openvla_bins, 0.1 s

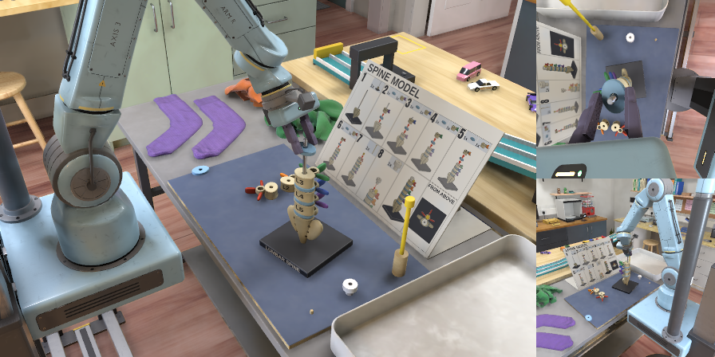R 60 -62 1095, 38 90 19, -70 42 -58, 33. Base. Camera 871, -2 -82 -58

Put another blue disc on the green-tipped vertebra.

128 139 135 128 128 128 4 128 128 128
